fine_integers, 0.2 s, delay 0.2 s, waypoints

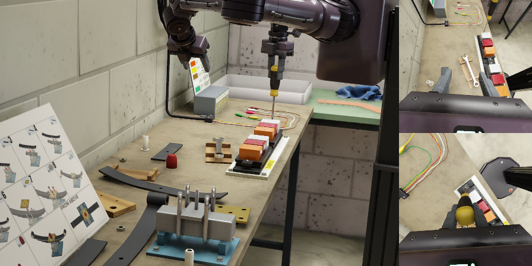R 361 -250 231, 0 0 -100, -92 39 0, 31. L 480 147 298, 0 -71 -71, -100 0 -1, 58. Base. Camera -347 1937 609, 40 -88 -25, -91 -42 5
36132,-24968,23056,17286,-26196,10,3052,47989,14723,29850,17593,-17652,7352,5785,0,0,0

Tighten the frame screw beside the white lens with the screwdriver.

36104,-25062,22783,19392,-24681,7,2405,48016,14663,29803,17674,-17549,7203,5785,-9,2,1
